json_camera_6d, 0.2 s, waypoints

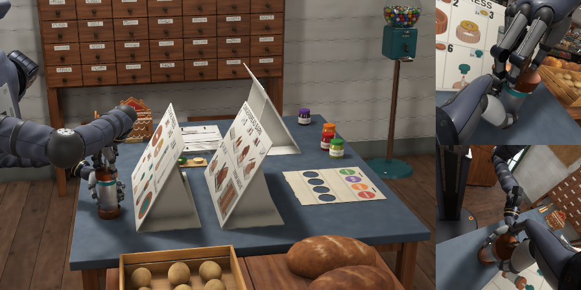R -339 81 1929, 2 94 35, -65 -25 72, 59, tips 15 10 125, 24 84 126, 6 84 125, -9 40 61, -21 40 55. L -337 164 1960, 31 81 -50, -95 22 -23, 47, tips 15 -15 124, 21 -77 125, 4 -77 125, -12 -73 122, -27 -88 110. Camera 1731, -1 -93 -36
{"right": {"position": [-0.339, 0.081, 1.929], "rotation": [-0.761, 0.240, -0.602, -0.648, -0.254, 0.718], "gripper": 0.059, "thumb": [0.015, 0.010, 0.125], "index": [0.024, 0.084, 0.126], "middle": [0.006, 0.084, 0.125], "ring": [-0.009, 0.040, 0.061], "little": [-0.021, 0.040, 0.055]}, "left": {"position": [-0.337, 0.164, 1.960], "rotation": [0.081, -0.547, -0.833, -0.948, 0.215, -0.233], "gripper": 0.047, "thumb": [0.015, -0.015, 0.124], "index": [0.021, -0.077, 0.125], "middle": [0.004, -0.077, 0.125], "ring": [-0.012, -0.073, 0.122], "little": [-0.027, -0.088, 0.110]}}

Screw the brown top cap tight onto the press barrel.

{"right": {"position": [-0.340, 0.082, 1.929], "rotation": [-0.962, 0.112, -0.251, -0.274, -0.341, 0.899], "gripper": 0.044, "thumb": [0.017, 0.029, 0.122], "index": [0.023, 0.076, 0.125], "middle": [0.006, 0.073, 0.124], "ring": [-0.010, 0.040, 0.059], "little": [-0.021, 0.040, 0.053]}, "left": {"position": [-0.337, 0.164, 1.960], "rotation": [0.082, -0.547, -0.833, -0.948, 0.215, -0.234], "gripper": 0.032, "thumb": [0.015, -0.037, 0.120], "index": [0.021, -0.066, 0.124], "middle": [0.004, -0.069, 0.124], "ring": [-0.012, -0.070, 0.121], "little": [-0.027, -0.089, 0.109]}}
